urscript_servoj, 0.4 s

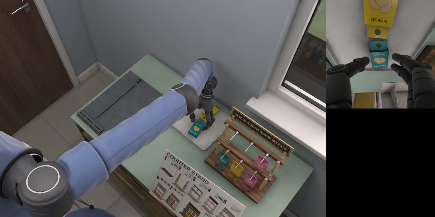R joints 78 16 -129 40 -75 32 -146, 841 -345 54, -39 -3 -92, -15 -98 10, 58, tips 0 -41 176, 15 39 179, -15 40 178. Torso joints 902. Base. Camera 18 -694 1620, 44 31 -85, 52 -85 -4
servoj([1.3638, 0.2879, -2.2508, 0.6918, -1.3120, 0.5611, -2.5449])
rq_move(158)
set_thumb([0.000, -0.041, 0.176])
set_index([0.015, 0.039, 0.179])
set_middle([-0.015, 0.040, 0.178])
set_torso([0.902])
set_base([0.000, 0.000, 0.0000])

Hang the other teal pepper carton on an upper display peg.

servoj([1.3410, 0.2563, -2.3054, 0.6489, -1.2728, 0.6087, -2.5442])
rq_move(157)
set_base([0.000, 0.000, -0.0001])
